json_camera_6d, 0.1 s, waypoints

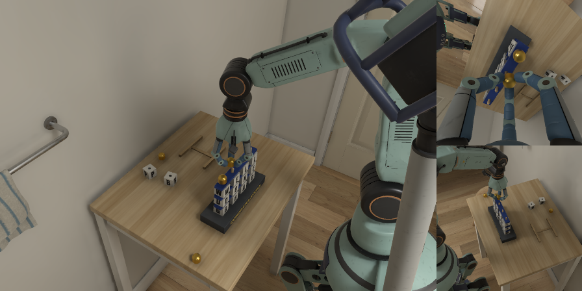R 35 38 985, -4 75 66, -84 -38 39, 19, tips 0 -18 146, 16 9 146, -15 9 147. Base. Camera 880, 3 -75 -66
{"arm": {"position": [0.035, 0.038, 0.985], "rotation": [-0.544, 0.534, -0.647, -0.838, -0.383, 0.389], "gripper": 0.019, "thumb": [0.000, -0.018, 0.146], "index": [0.016, 0.009, 0.146], "middle": [-0.015, 0.009, 0.147]}, "base": [0.000, 0.000, 0.000]}

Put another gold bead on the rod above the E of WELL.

{"arm": {"position": [0.042, 0.040, 0.997], "rotation": [-0.545, 0.537, -0.644, -0.838, -0.370, 0.400], "gripper": 0.005, "thumb": [0.000, -0.014, 0.145], "index": [0.010, 0.006, 0.144], "middle": [-0.009, 0.005, 0.144]}, "base": [0.000, 0.000, 0.000]}
